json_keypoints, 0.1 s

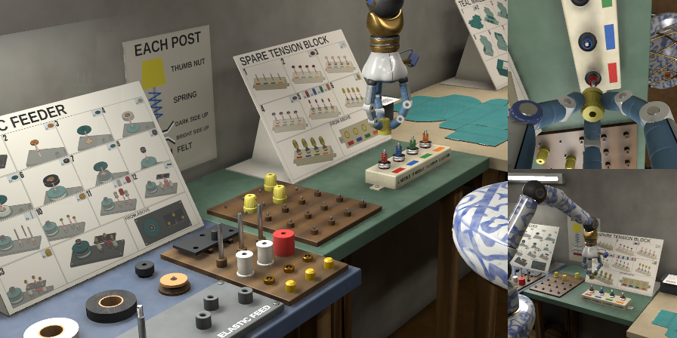R 450 -261 133, -1 0 -100, -61 79 1, 19, tips 0 -17 146, 15 9 147, -15 8 146. Base. Camera -34 1266 582, 44 -84 -32, -89 -45 -4
{"arm": {"points": [451.1, -261.3, 253.1, 462.1, -276.3, 132.9, 438.4, -245.6, 133.2], "thumb": [0.0, -17.5, 146.4], "index": [15.1, 9.3, 146.8], "middle": [-14.7, 8.4, 146.0]}, "base": [0.0, 0.0, 0.000]}

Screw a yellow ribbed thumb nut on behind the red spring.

{"arm": {"points": [450.1, -259.6, 249.8, 456.5, -268.5, 129.8, 442.0, -250.0, 129.9], "thumb": [0.0, -9.1, 142.6], "index": [4.8, 1.5, 140.9], "middle": [-6.7, 4.2, 142.0]}, "base": [0.2, -0.1, 0.000]}
